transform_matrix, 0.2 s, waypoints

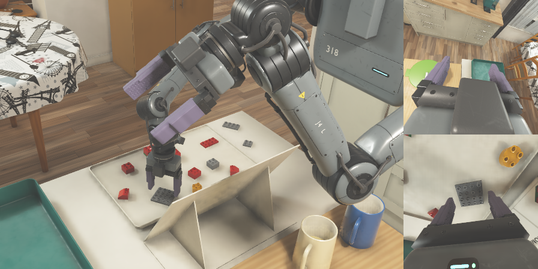R 370 -381 44, 0 0 -100, -56 83 0, 77. L 659 52 639, 79 -20 -58, -12 -98 17, 94. Base. Camera 939 553 984, -50 -66 -56, -81 59 3
right matrix: -0.829 -0.560 -0.001 0.370 -0.560 0.829 -0.004 -0.381 0.003 -0.003 -1.000 0.044; gripper: 0.077
left matrix: 0.602 -0.123 0.789 0.659 0.066 -0.977 -0.203 0.052 0.796 0.175 -0.580 0.639; gripper: 0.094
base: 0.000 0.000 0.000

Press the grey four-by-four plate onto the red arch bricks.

right matrix: -0.830 -0.558 0.000 0.370 -0.558 0.830 -0.004 -0.382 0.002 -0.003 -1.000 0.032; gripper: 0.080
left matrix: 0.602 -0.123 0.789 0.659 0.066 -0.977 -0.203 0.052 0.796 0.174 -0.580 0.639
